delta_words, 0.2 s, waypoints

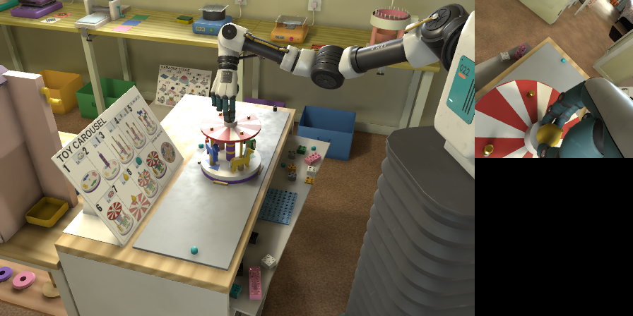R -21 646 1138, 0 100 -1, -12 -1 -99, 21, tips 15 25 124, 24 60 126, 6 62 125, -10 41 65, -21 39 59. Base. Camera 1652, 0 58 81, 100 0 0

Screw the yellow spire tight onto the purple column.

R left 1 away 1 tipaway 1 cw 8 close 15t501508498i499493498m500496499r500500497l501500498 B500500500
